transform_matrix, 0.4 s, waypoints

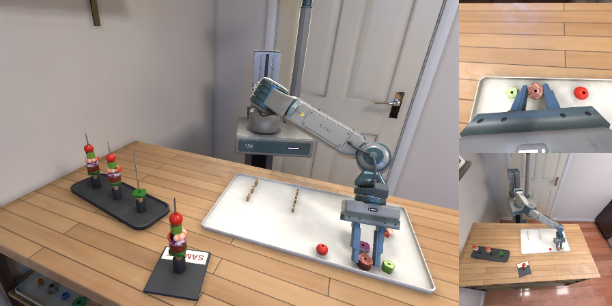R 810 192 23, 57 -10 -82, -18 -98 0, 32. Camera 1259 -88 471, -90 -5 -42, -7 100 3
matrix: 0.804 -0.176 0.568 0.810 -0.144 -0.984 -0.101 0.192 0.577 0.000 -0.817 0.023; gripper: 0.032

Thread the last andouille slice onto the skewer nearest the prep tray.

matrix: 0.803 -0.177 0.569 0.809 -0.145 -0.984 -0.101 0.187 0.578 -0.001 -0.816 0.045; gripper: 0.031
